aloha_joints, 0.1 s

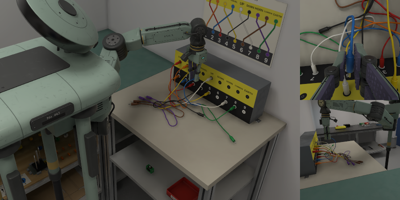R joints -44 109 82 81 -107 -98 -33, 794 2 172, 5 -1 -100, 14 99 -1, 11. Torso joints 618. Base. Camera -312 -833 997, 57 58 -58, 73 -68 3
[-0.765, 1.909, 1.426, 1.421, -1.866, -1.711, -0.569, 0.09, 0.618, 0.000, 0.000, 0.000]

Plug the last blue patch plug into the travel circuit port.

[-0.711, 1.881, 1.473, 1.256, -1.810, -1.711, -0.565, 0.00, 0.618, 0.000, 0.000, 0.000]
